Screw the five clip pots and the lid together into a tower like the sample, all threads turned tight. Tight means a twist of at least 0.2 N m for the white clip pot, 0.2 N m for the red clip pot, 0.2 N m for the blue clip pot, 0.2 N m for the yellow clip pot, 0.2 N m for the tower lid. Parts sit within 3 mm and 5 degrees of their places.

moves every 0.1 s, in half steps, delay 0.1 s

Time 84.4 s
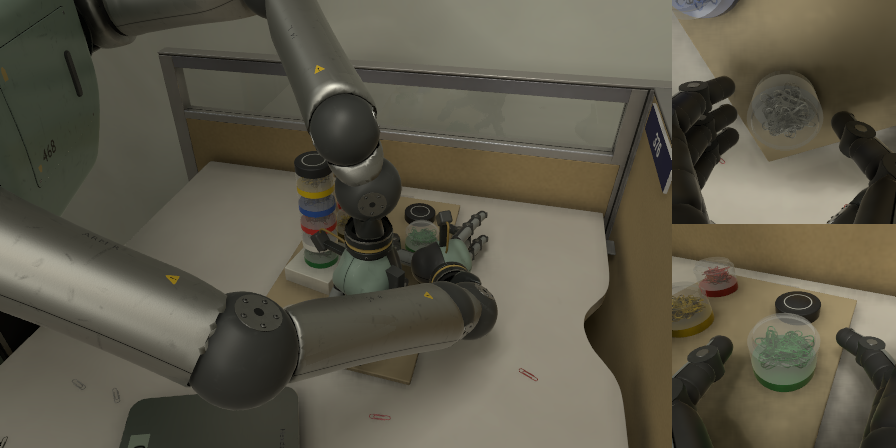C536 R531642435488519598599493514082t500449645i523600631m500549647r477601631e475590329 L506643381500600500571500570074t500547645i523455647m500455647r477455647e477539443

Rm500488500 Lt500495500i500505500m500505500r500505500
Rt500506500m500488500 Lt500495500i500505500m500505500r500505500
Rt500507500m500488500 Lt500495500i500505500m500505500r500505500
Rt500509500m500499500 Lt500495500i500505500m500505500r500505500
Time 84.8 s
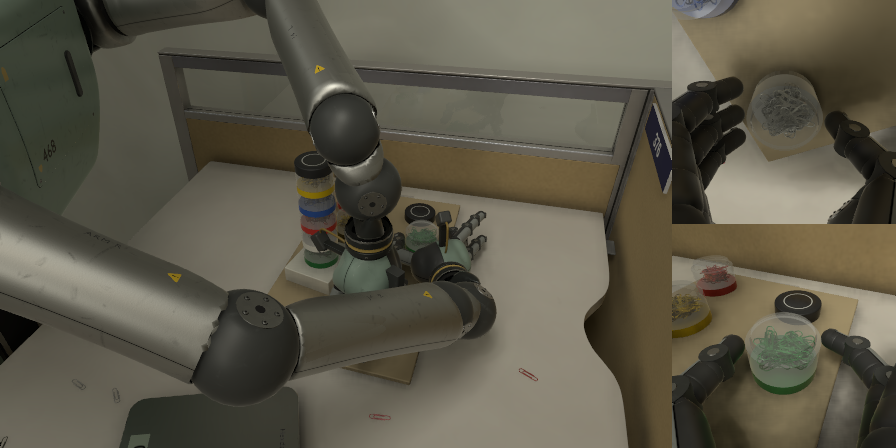C536 R531643436488519598599493514058t500460645i523600632m500536647r477600631e475590329 L506643381500600500571500570062t500541645i523462647m500462647r477462647e477539443

Rt500504500m500493499r500502498 Lt500495500i500505500m500505500r500505500
Rt500515497i500500499m500475492r500499500 Lt500495500i500505500m500505500r500505500
Rt500525493i500497503m500458483r500497503 Lt500501500i500505500m500499500r500505500
Rt500529491i500494505m500455480r500494504 Lt500501500i500505500r500505500
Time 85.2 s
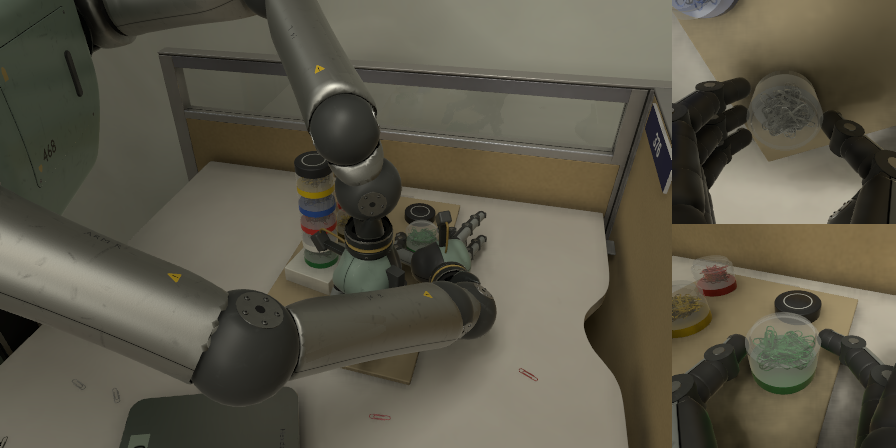C536 R531643436488519598599493514053t500463645i523599632m500533647r477599632e475590329 L506643381500600500571500570055t500538645i523467647m500465647r477467647e477539443

Rt500531490i500494504m500455480r500494504 Li500505500r500505500
Ri500494504r500494504 Li500505500m500501500r500505500
Ri500495503r500493504 Li500505500r500505500
Ri500493504r500493504 Li500501500r500505500
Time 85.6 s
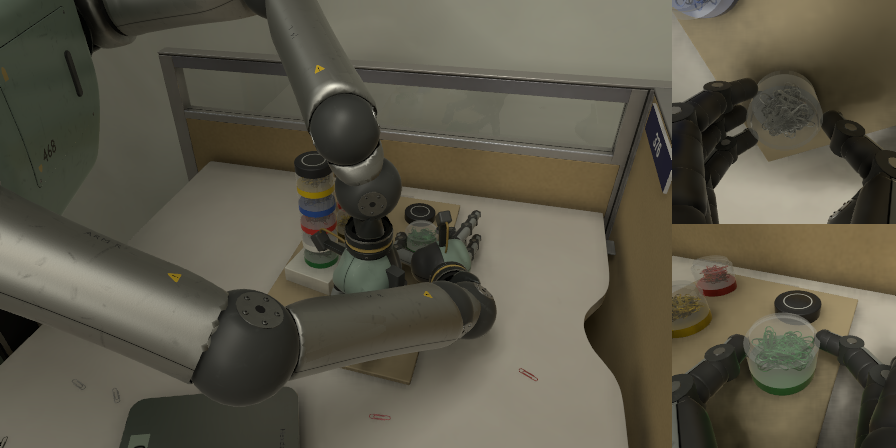C536 R531643436488519598599493513051t500463645i523593637m500532646r477593637e475590329 L506643382500600500571500570057t500539645i523472647m500464647r477472647e477539443

Ri500493504r500493504 Li500499500r500505500
Ri500493504r500493504 L498494502500498500500t500499500i500501500r500501500
Ri500493503r500493504 L498466502500484500500t500487498i500507498m500506499r500505498
L496432502500466500500t500475494i500514496m500512497r500511496
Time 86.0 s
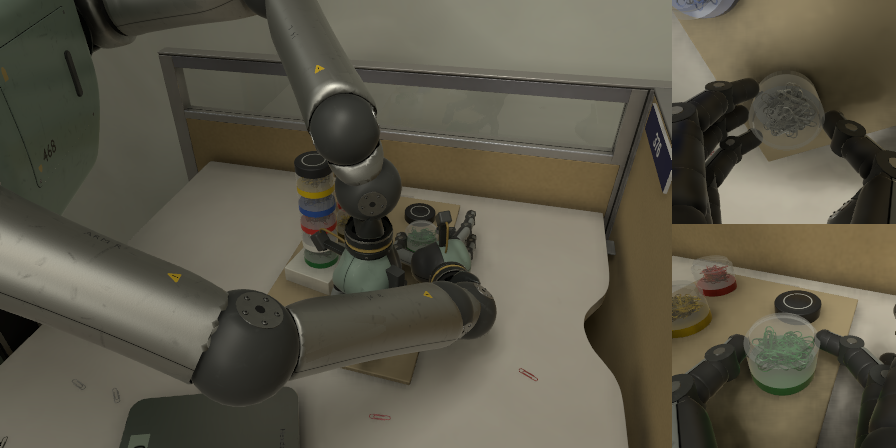C536 R531643436488519598599493513051t500463645i523586641m500532646r477585641e475590329 L506643381500600500571500570057t500539645i523473647m500465647r477476647e477539443

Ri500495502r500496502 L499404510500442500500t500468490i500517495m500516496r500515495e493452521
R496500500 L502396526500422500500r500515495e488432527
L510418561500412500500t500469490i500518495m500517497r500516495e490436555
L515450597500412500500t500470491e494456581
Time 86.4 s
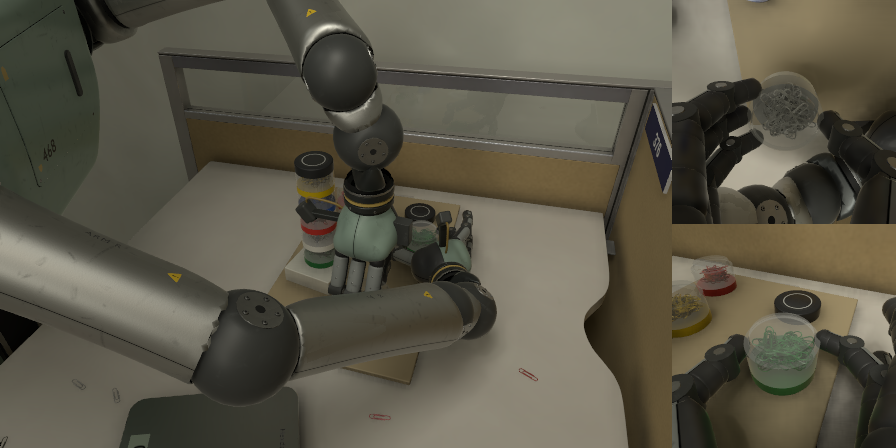C536 R531643436488519598599493513051t500464645i523579644m500532646r477579645e475590329 L506625384500600500537500593052t500536644i523474646m500467646r477476646e476528448

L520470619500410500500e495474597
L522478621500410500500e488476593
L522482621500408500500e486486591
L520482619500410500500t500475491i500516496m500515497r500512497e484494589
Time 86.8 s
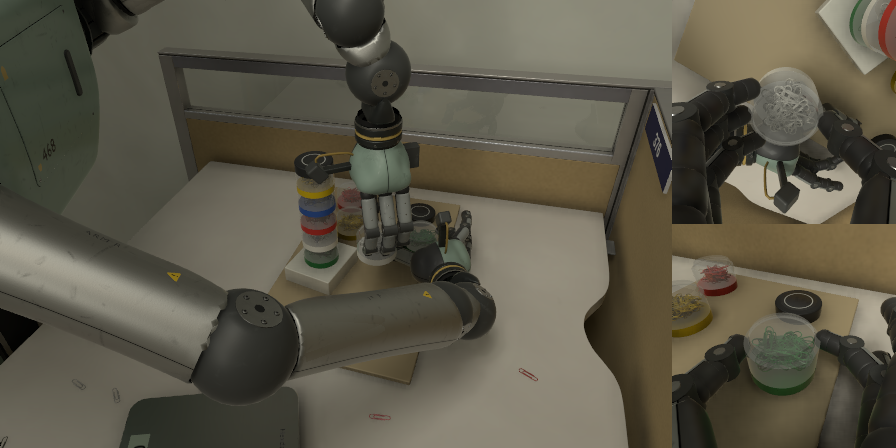C536 R531643436488519597599493514051t500464644i523578645m500532646r477579645e475590329 L511617407500600500472500596037t500527643i523480645m500473646r477484644e475520467

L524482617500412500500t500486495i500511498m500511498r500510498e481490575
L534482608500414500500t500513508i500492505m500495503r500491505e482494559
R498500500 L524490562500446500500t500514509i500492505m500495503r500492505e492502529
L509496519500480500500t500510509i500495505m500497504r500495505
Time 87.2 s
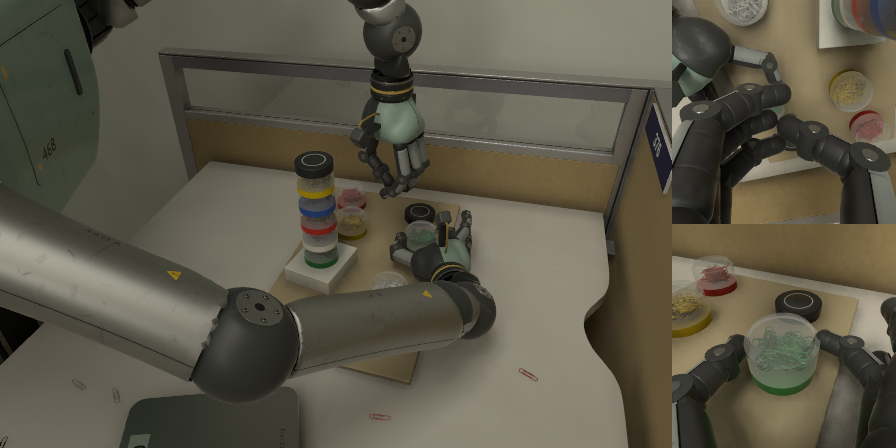C536 R531643436488519597599493514051t500464644i523578645m500532646r477579645e475590329 L517614429500600500423500564000t500504635i523496641m500487643r477496641e471518485

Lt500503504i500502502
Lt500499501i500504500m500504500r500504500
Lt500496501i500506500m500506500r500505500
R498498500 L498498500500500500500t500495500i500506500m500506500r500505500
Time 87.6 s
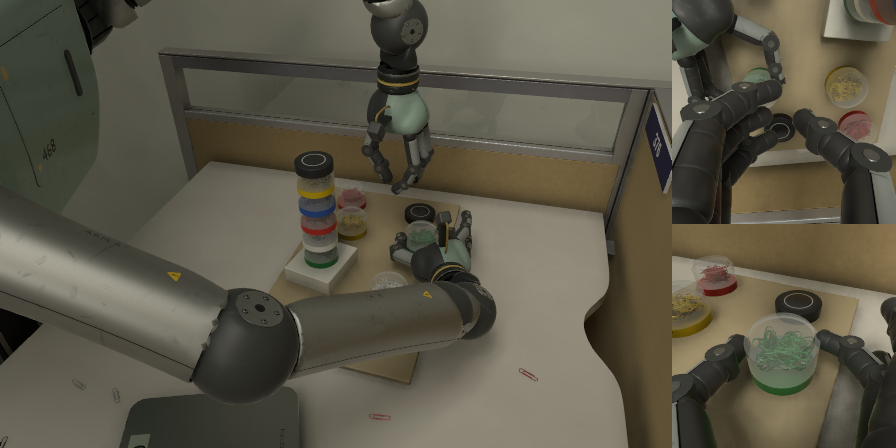C536 R531643436488519597599493514051t500464644i523578645m500532646r477579645e475590330 L519613434500600500414500550015t500516645i523490647m500483647r477490647e470518486

Li500505500m500505500r500505500
Lt500499500i500498500m500502500r500498500
L486500499500508500500t500504500i500491500m500497500r500492500
L472504498500516500500t500508500i500487500m500493500r500488500
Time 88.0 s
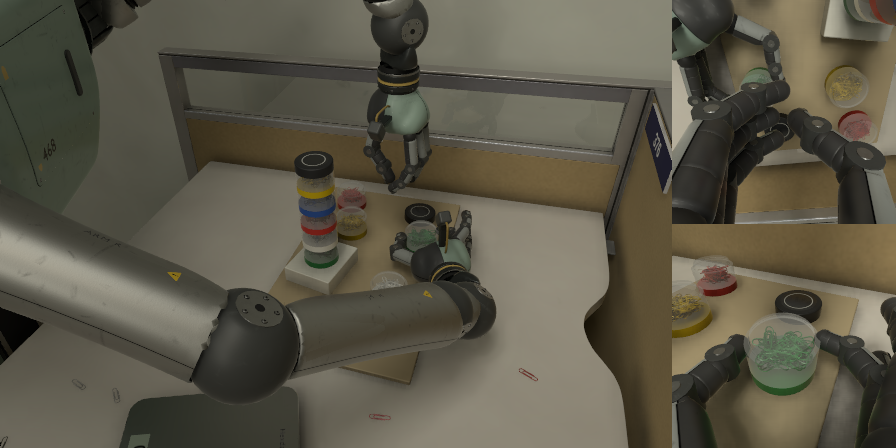C536 R531643436488519597599494514051t500464644i523578645m500532646r477579645e475590329 L519613434500600500413500550005t500512645i523495647m500489647r477494647e470518486

L464506495500522500500t500511500i500486500m500490500r500487500
L463506493500526500500t500512500i500487500m500488500r500487500
L467512482500528500500t500513500i500487500m500488500r500487500
L472518470500532500500t500513500i500487500m500488500r500487500
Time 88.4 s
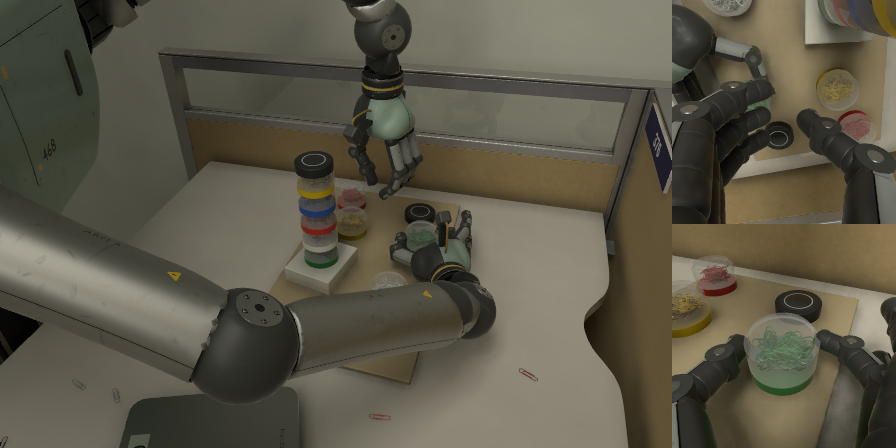C536 R531643436488519597599493514051t500464644i523578645m500532646r477579645e475590329 L513614433500600500422500563023t500521645i523480647m500480647r477481647e469518489

L477522460500536500500t500513500i500487500m500488500r500487500
L485522457500536500500t500513500i500488500m500488500r500488500
L497524456500534500500t500513500i500488500m500488500r500488500e515506455
L507526453500534500500t500513500i500488500m500487500r500488500
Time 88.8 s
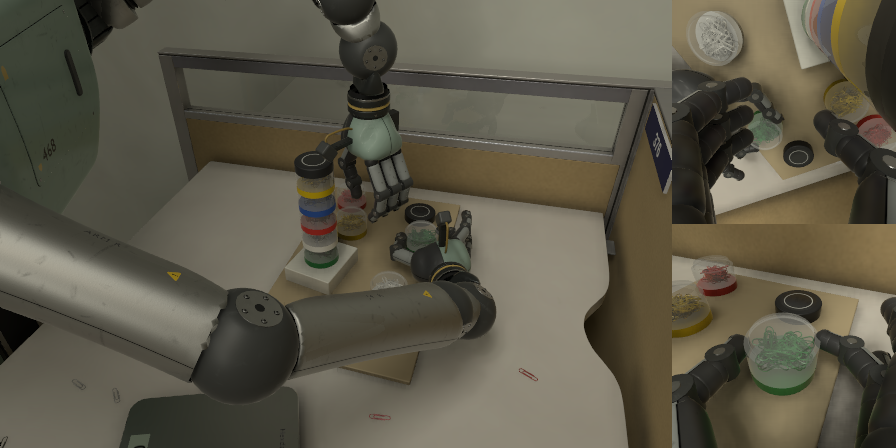C536 R531643436488519597599493514051t500464644i523578645m500532646r477579645e475590329 L508619425500600500441500581050t500535645i523466647m500466647r477466647e471519484

L513524453500534500500m500491500
L511522455500532500500
L511518459500530498500
L509518463500528498500
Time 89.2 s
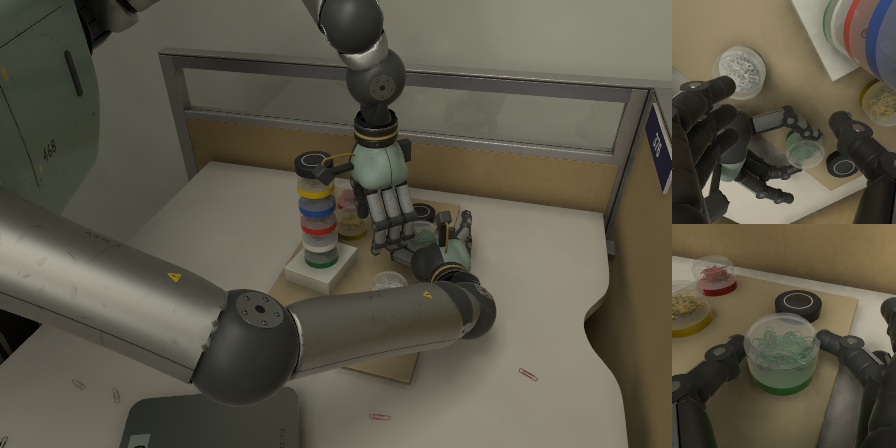C536 R531643436488519597599493514051t500464644i523578645m500532646r477579645e475590329 L510624415499600500463500593073t500546645i523455647m500455647r477455647e474521473

L508516467500524500500
L508514471500520500500
L506512474500518498500
L504512478498516498500
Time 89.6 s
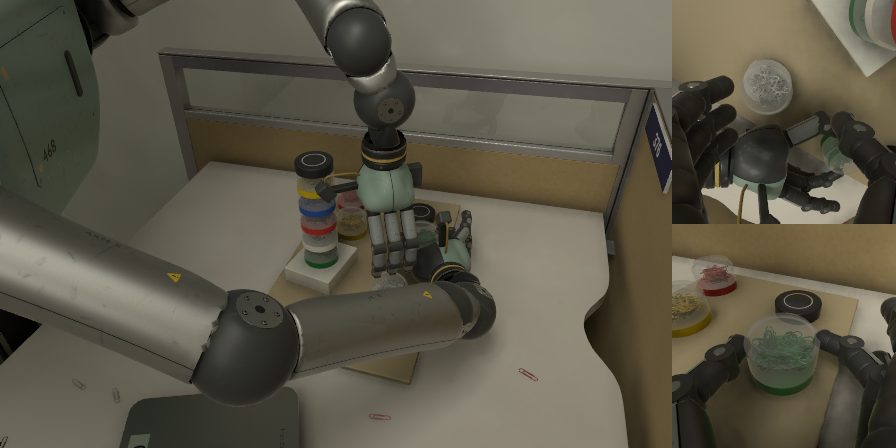C536 R531643436488519597599493514051t500464644i523578645m500532646r477579645e475590329 L512628408500600500481499598075t500547645i523454647m500454647r477454647e476523465

L503508486498512500500
hold
hold
L500518500
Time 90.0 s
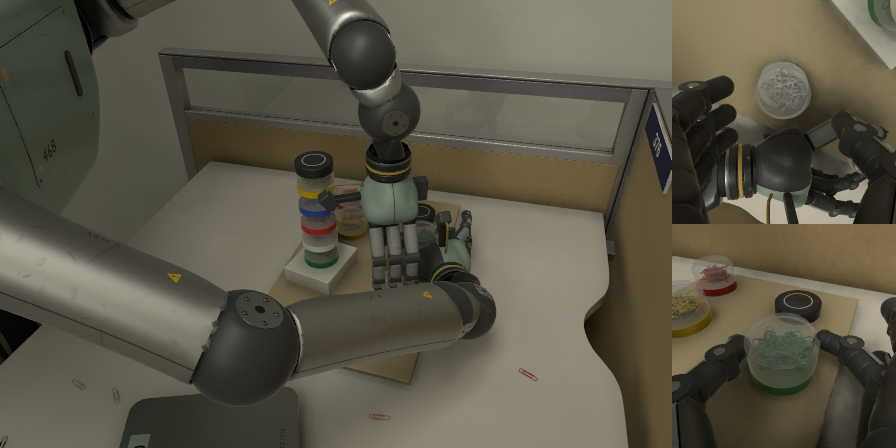C536 R531643436488519597599493513051t500464644i523578645m500532646r477579645e475590329 L513630404500600500489500599075t500547645i523454647m500454647r477454647e476525461

L502538500e507522485
L500546500
L500540500
L500534500
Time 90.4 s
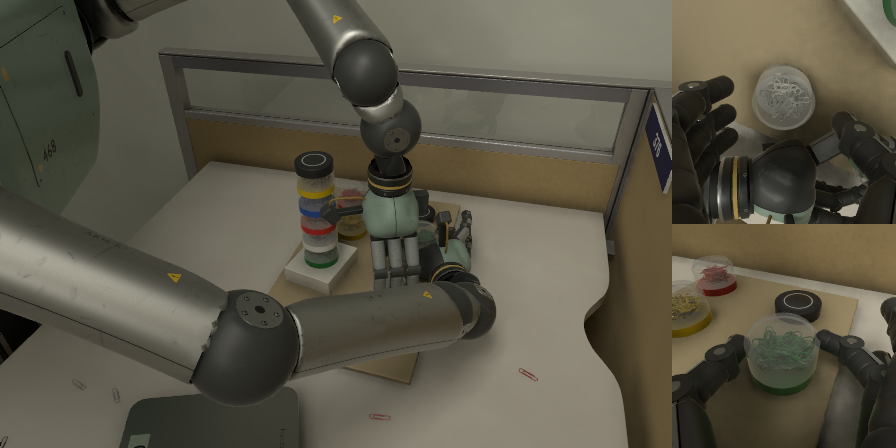C536 R531643436488519598599493514051t500464644i523578645m500532646r477579645e475590329 L514637404499600500489500599075t500547645i523454647m500454647r477454647e477528460

L500528500
L498514500
hold
hold
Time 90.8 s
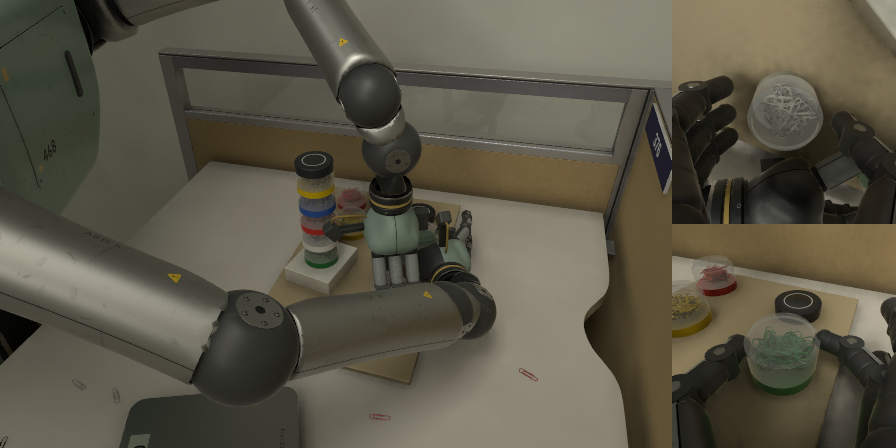C536 R531643436488519597599493513051t500464644i523578645m500532646r477579645e475590329 L514643404500600500489500599075t500547645i523454647m500454647r477454647e478532459

Lt500499500i500501500m500501500r500502500
Lt500495500i500504500m500504500r500505500
hold
Li500504500m500505500r500505500
Lt500496500i500505500m500505500r500505500
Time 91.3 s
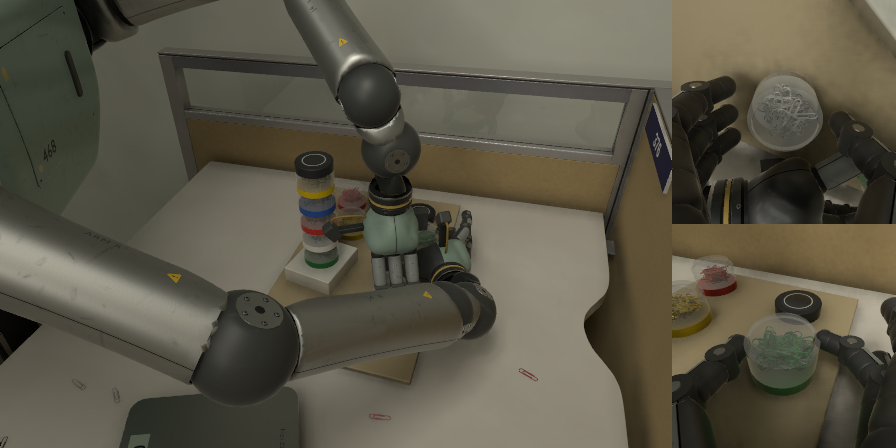C536 R531643436488519597599493513051t500464644i523578645m500532646r477579645e475590329 L514643404500600500489500599070t500545645i523457647m500457647r477458647e478532459

Lt500496500m500505500r500505500
Lt500495500i500505500m500505500r500505500
Lt500495500i500505500m500505500r500505500
Lt500495500i500505500m500505500r500505500
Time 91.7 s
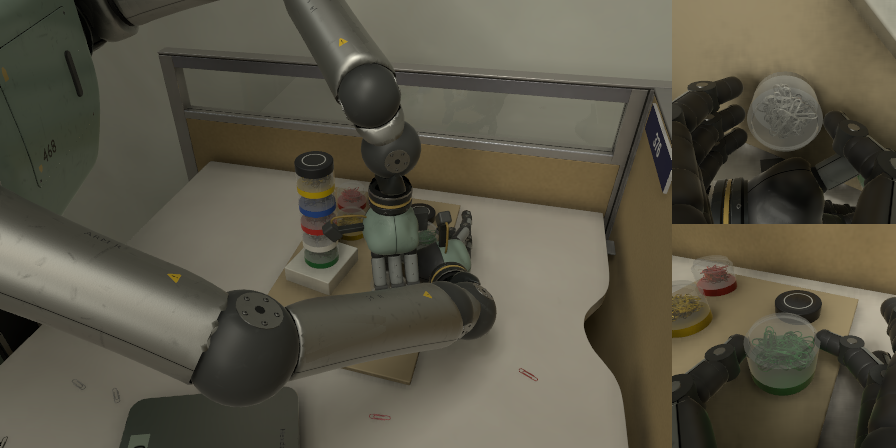C536 R531643436488519597599493514051t500464644i523578645m500532646r477579645e475590329 L514643404500600500489500599061t500541645i523461647m500462647r477463647e478532459

Lt500495500i500505500m500505500r500505500
Rm500456481r500499500 Lt500500499i500506500m500501500r500505500
Li500506500r500505500
Lt500501500i500506500r500505500
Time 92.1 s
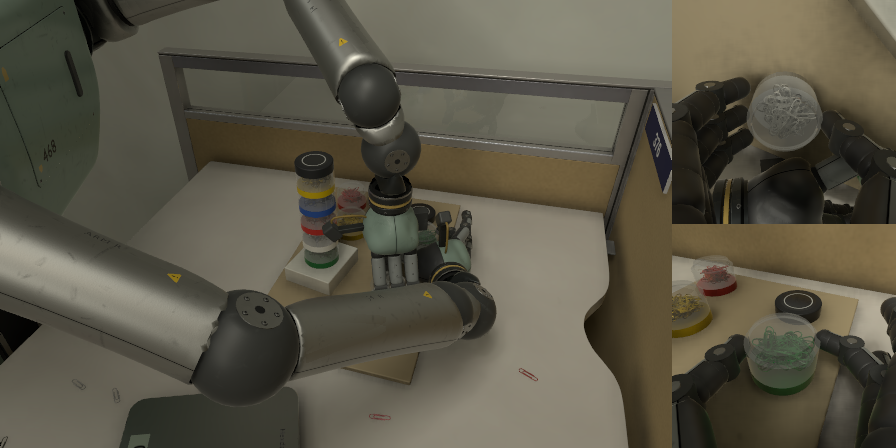C536 R531643436488519597599493514051t500464644i523578645m500532646r477578645e475590329 L514643404500600500489500599055t500538645i523466647m500465647r477468647e478532459

Li500506500r500506500
Li500506499
Li500506500r500506500
Li500506500r500500499
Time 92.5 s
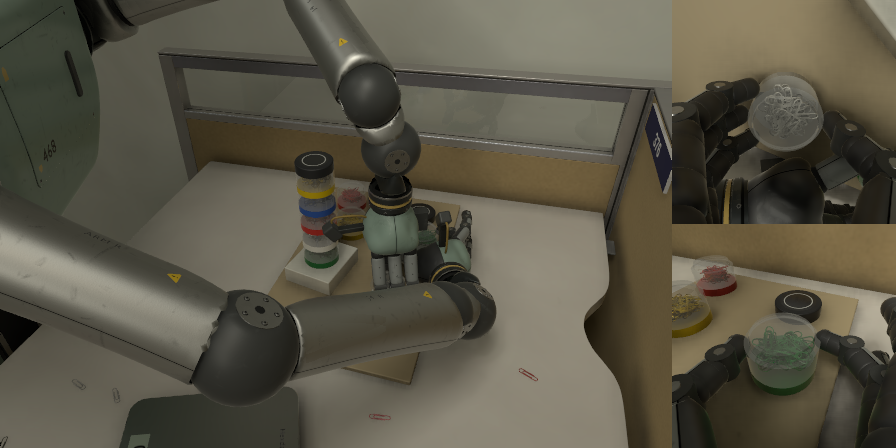C536 R531643436488519597599493514051t500464644i523578645m500532646r477577645e475590329 L514643404500600500489500599056t500539645i523474647m500465647r477474647e478532459

Lt500496499i500501499m500502499r500502499
Lt500491499i500503499m500504499r500503499
Lt500487498i500504498m500506499r500506499
L498494500500498500500t500487498i500506498m500506499r500507499
L498468500500488500500t500487498i500507498m500507499
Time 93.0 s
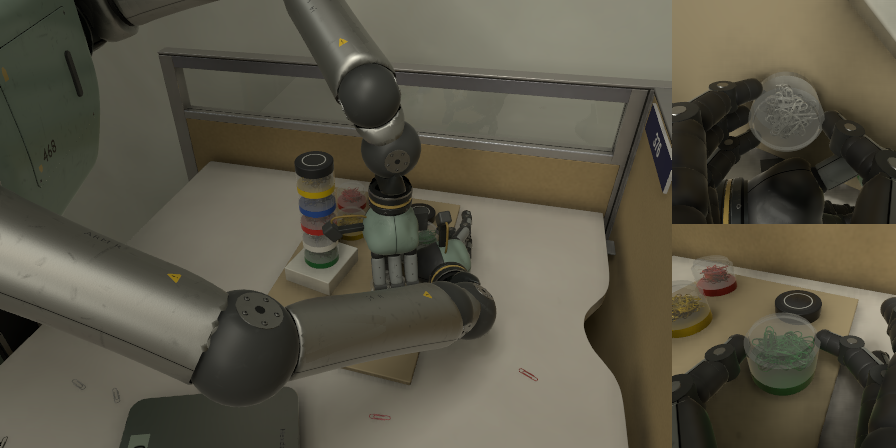C536 R531643436488519597599493514051t500464644i523578645m500532646r477577645e475590329 L514643404500600500489500599054t500538645i523475647m500466646r477475647e478532459

L498436500500472500500r500508498
L498408502500450500500
L496394506500432500500e487456515
L492406529500426500500e486460533
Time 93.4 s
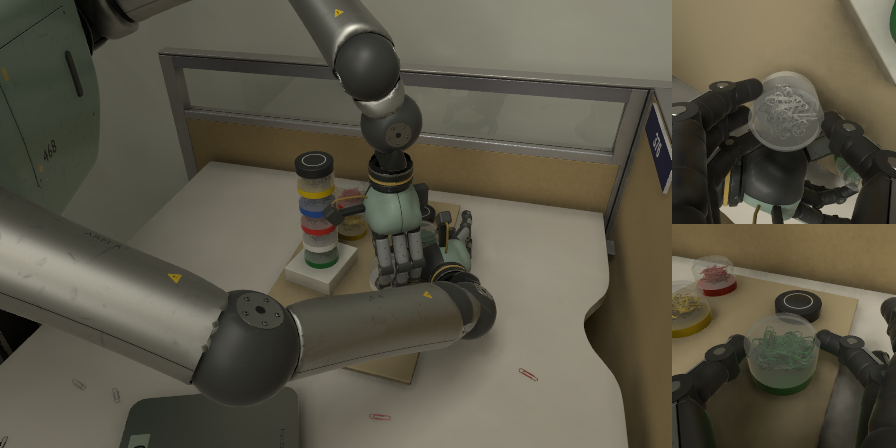C536 R531643436488519597599493514051t500464644i523578645m500532646r477577645e475590329 L514634404500600500474500597053t500537645i523475647m500467646r477475647e477527462

L486430555500424500500e488474555
L486474585500422500500e490498581
L491514601500422500500e488506583
L517536597500422502500e494518561
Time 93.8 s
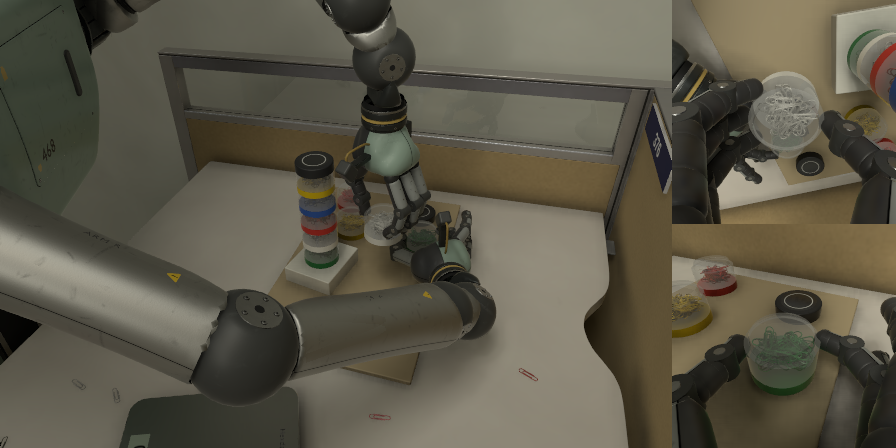C536 R531643436488519598599493513051t500464644i523578645m500532646r477577645e475590329 L513616414501600500422501562053t500537645i523475647m500467646r477475647e474521474

L548536585500422502500e503532536
L567532563500430500500e511540511
L567528545500440500500e515540491
L556524532500452500500e515532481
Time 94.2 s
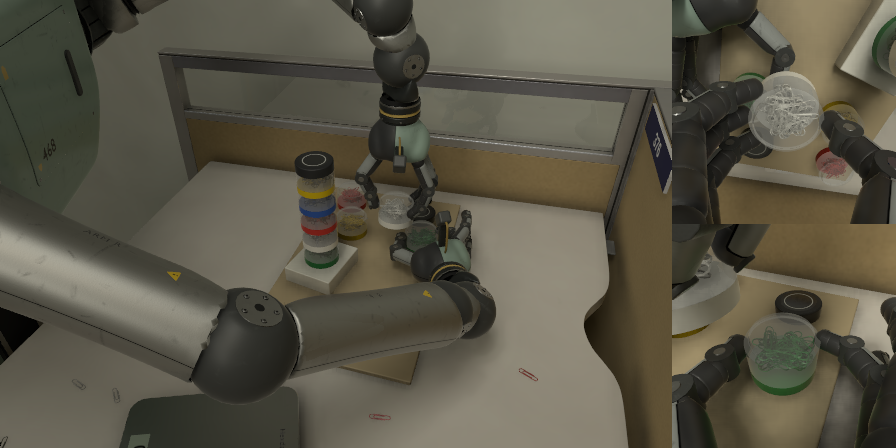C536 R531643436488519597599493514051t500464644i523578645m500532646r477577645e475590329 L522624433500600500401500511053t500537645i523476647m500467646r477475647e474527484

L540520523502464498500
L521510511502480498500
hold
L498498500
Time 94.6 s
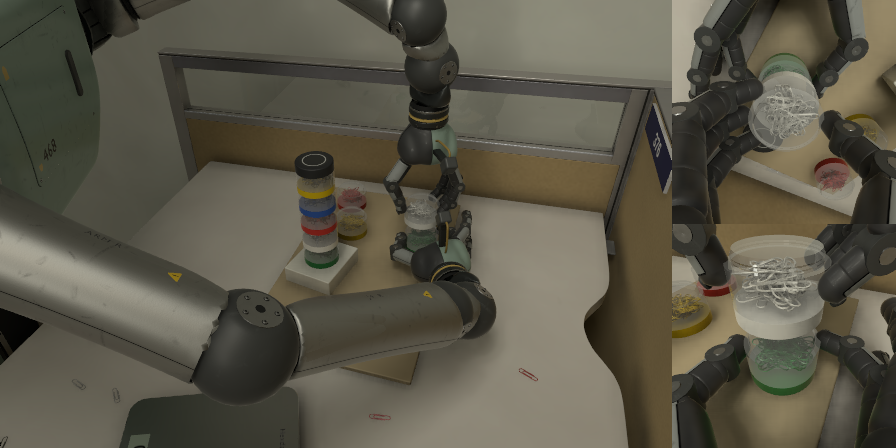C536 R531643436488519597599493514051t500464644i523578645m500532646r477577645e475590329 L531629438500600500401500483053t500537645i523476647m500467646r477475647e476532481

hold
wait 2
L498498498
L498498496
hold
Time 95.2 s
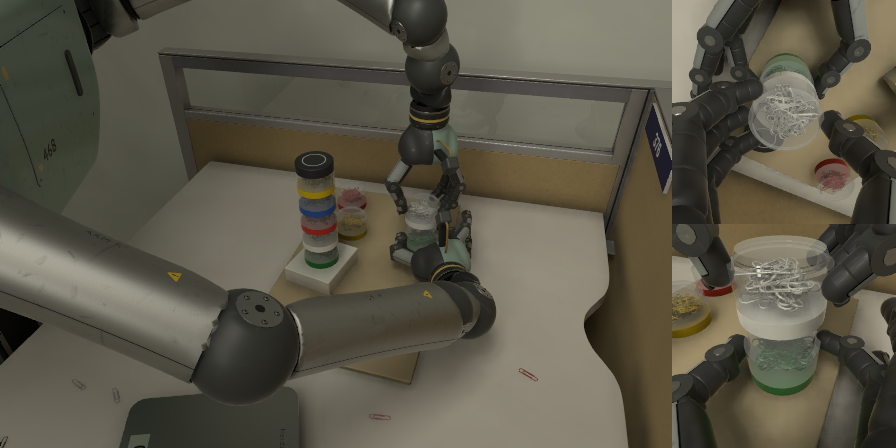C536 R531643436488519597599493514051t500464644i523578645m500532646r477577645e475590329 L531629438500600500401500483053t500537645i523476647m500467646r477475647e476532481

hold
hold
L498512500
L498522500
L498524500
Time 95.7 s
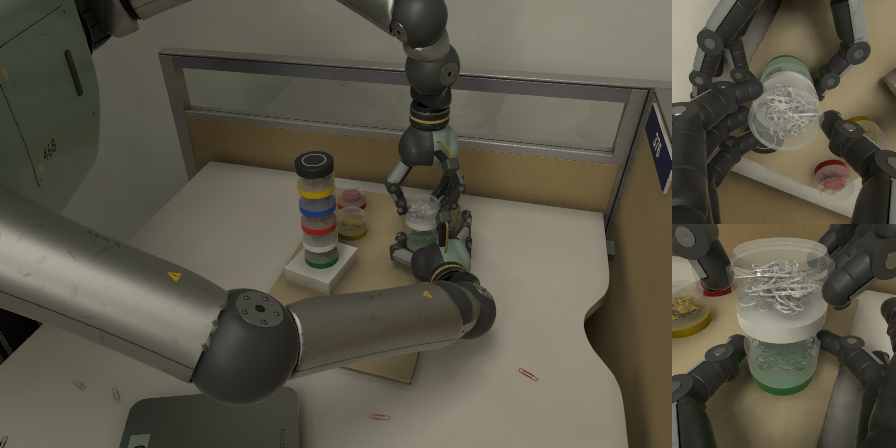C536 R531643436488519597599493513051t500464644i523578645m500532646r477577645e475590329 L531630437500600500401500483053t500537645i523476647m500467646r477475647e476532481

L498516500500508498500
L498510498500550500500
L498504500500594500500e501484482
L498504498500616500500r500506499
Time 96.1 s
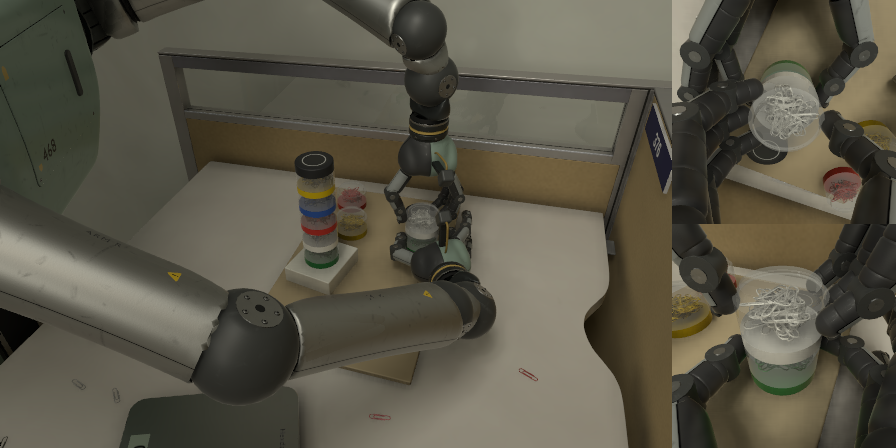C536 R531643436488519597599493513051t500464644i523578645m500532646r477577645e475590329 L531633437500600500401500489053t500537645i523476646m500467646r477476646e477534480

L496504498500620500500
L496504500500620500500e496474478
L496504500500620500500
L496504500500620500500
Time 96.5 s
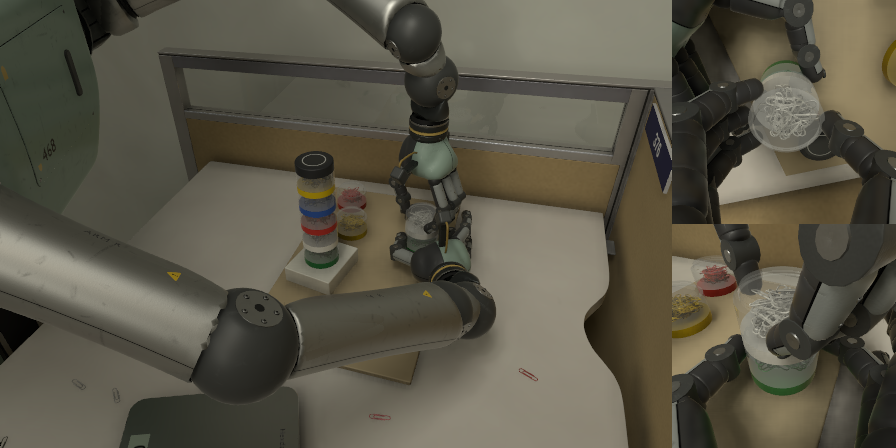C536 R531643436488519597599494513051t500464644i523578645m500532646r477577645e475590329 L531634436500600500425500566053t500538645i523476646m500467646r477476646e476528477

L494504500500616500500e501494488
L494502502500616500500e502500496
L494504502500614500500e504506496
L494504502502616500500e502504496
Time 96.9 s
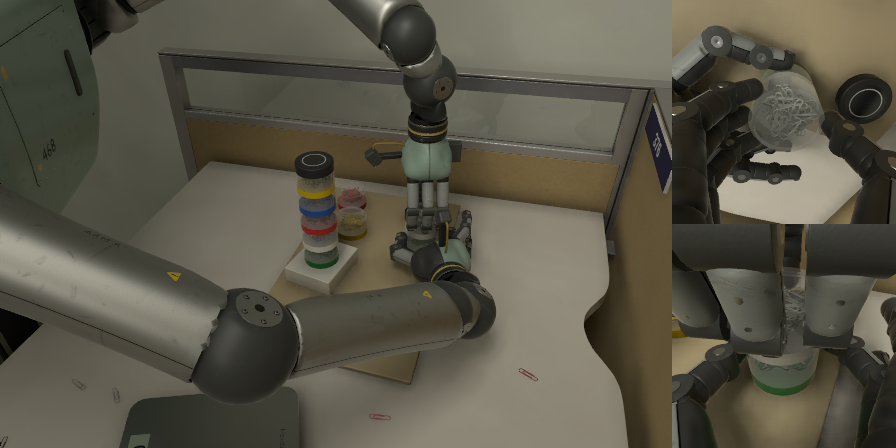C536 R531643436488519598599494513051t500464644i523578645m500532646r477577645e475590330 L531634436500600500513500599053t500537645i523476646m500467646r477476646e475524475

L494502502502616500500e502502494
L496504504502616500500e503504492
L496504504500614500500e504506496
L496502504500612500500e502502496
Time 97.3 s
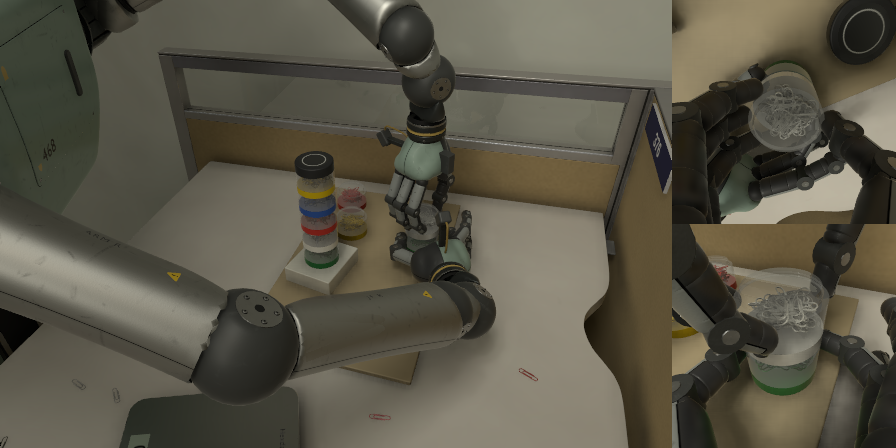C536 R531643436488519598599494513051t500464644i523578645m500532646r477577645e475590329 L530634437500600500577500564053t500537645i523476646m500467646r477476646e475523475

L496504504502616500500e504506494
L496504504502614500500e504506494
L498502504502612500500e504506494
L498504504502614500500e502506498
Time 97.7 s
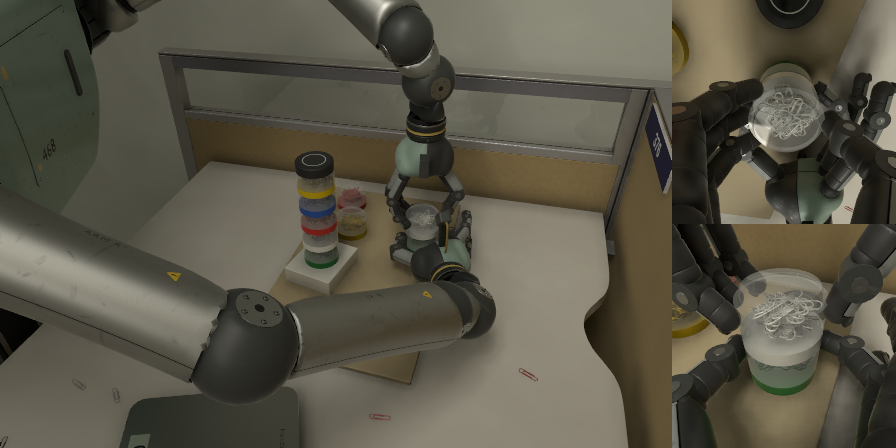C536 R531643436488519598599493513051t500464644i523578645m500532646r477577645e475590330 L530634437500600500597500475053t500538645i523476646m500467646r477476646e475523475

L500504504502616500500e504508496
L500502504500614500500e504508496
L500502504500614500500e502506496
L500504504500614500500e502510502
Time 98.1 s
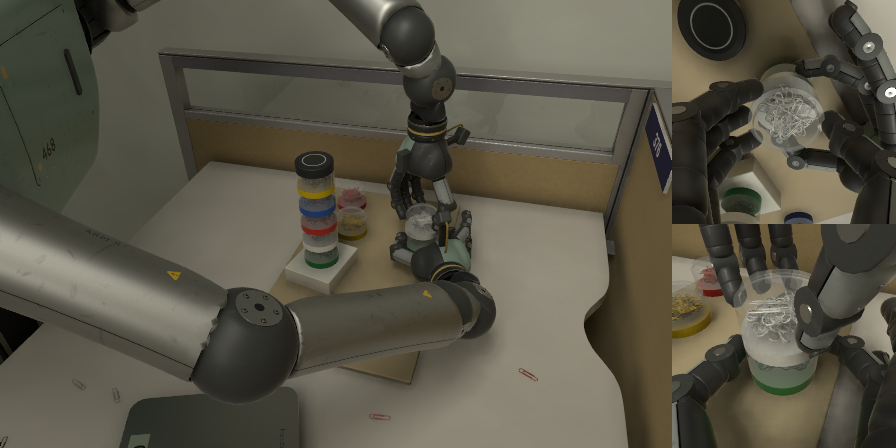C536 R531643436488519598599493513051t500464644i523578645m500532646r477577645e475590330 L531634437500600500546500411053t500538645i523476646m500467646r477476646e475523475

L500504502502614498500e504508496
L500502502502604498500e504510498
L500502502500562500500
L498502502500522500500
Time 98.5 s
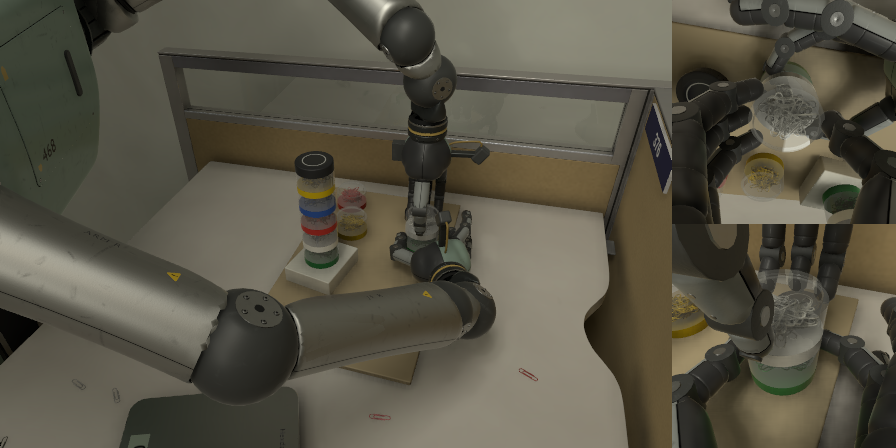C536 R531643436488519598599493513051t500464644i523578645m500532646r477577645e475590329 L531634437500600500467500406053t500538645i523476646m500467646r477476646e475523475

L498502502
hold
Lt500491498i500504499m500505499r500504499
L498502502500504500500t500497500i500501500m500501500r500501500
L498500502500506500500t500501500i500499500m500499500r500499500e504514504
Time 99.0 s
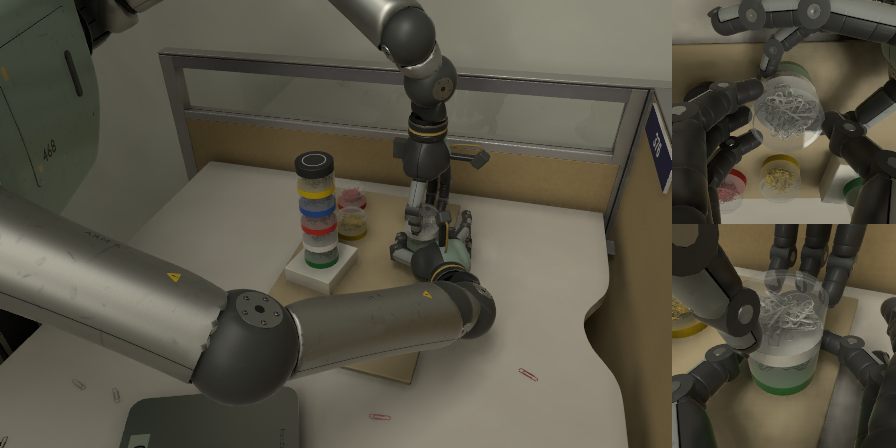C536 R531643436488519598599494513051t500464644i523578645m500532646r477577645e475590329 L531634437500600500458500409053t500538645i523476646m500467646r477476646e475523475

L498500502500508500500e504516506
L498500502500496500500i500499500m500499500r500499500e507522510
L498498500500450500500t500501500i500498500m500498500r500498500e509536515
L498500502500406500500t500503500i500496500m500496500r500496500
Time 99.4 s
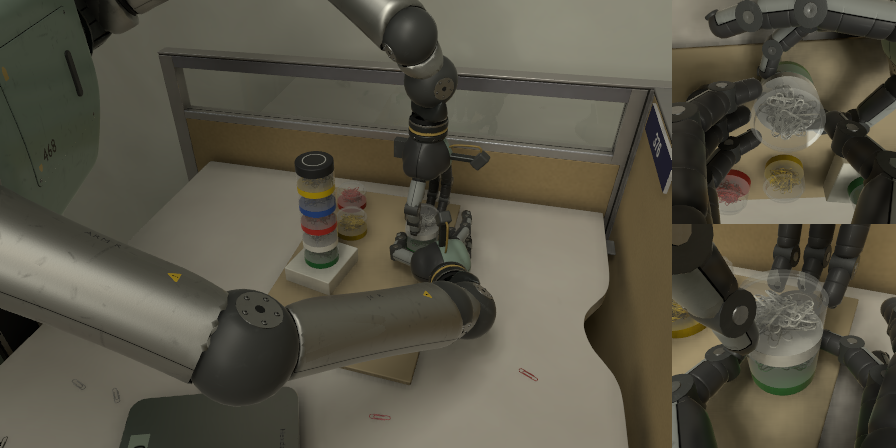C536 R531643436488519598599494513051t500464644i523578645m500532646r477577645e475590329 L531634437500600500455500411056t500540645i523475646m500466646r477475646e475526476

L496500502500386500500t500505500i500492500m500495500r500491500
L496498500500384500500t500505500i500489500r500489500
L496498498500384500500t500503500i500490500m500498500r500490500e504526506
L498498498500384500500t500500499r500494500
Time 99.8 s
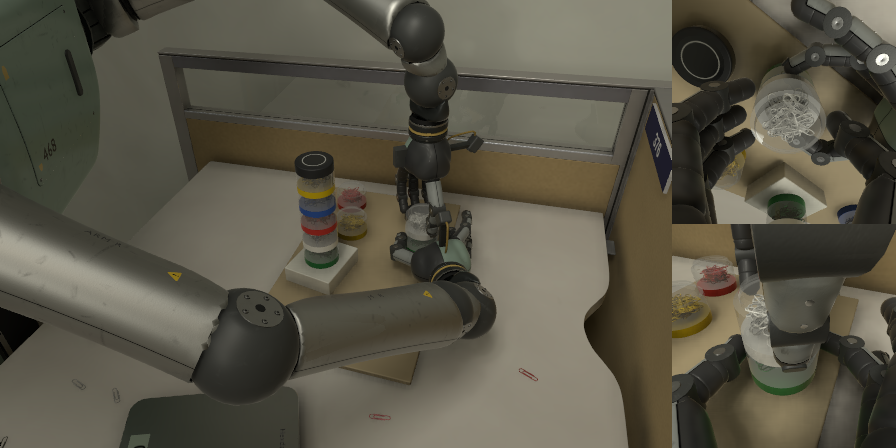C536 R531643436488519597599493514051t500464644i523578645m500532646r477577645e475590329 L531634438500600500521500402062t500543645i523470647m500463646r477469647e477533481

L498498498500382500500t500498500
L498500500500382500500t500497500e504522500
L498500500500384500500t500497500e502510498
L498498500500384500500t500497500e502506496
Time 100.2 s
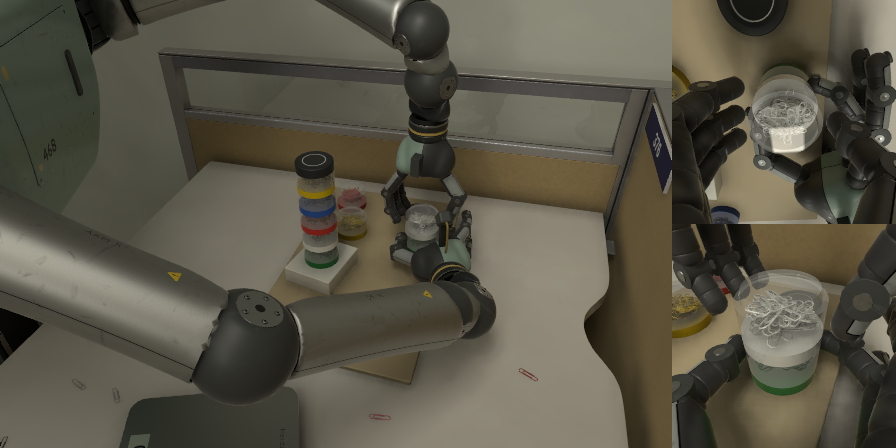C536 R531643436488519597599493514051t500464644i523578645m500532646r477577645e475590329 L531634437500600500593500464064t500543645i523462647m500462646r477462646e477538482

L498498500500382500500e502500494
L498498500500382500500
L498498498500382500500e502502494
L496500500500384500500e502500494
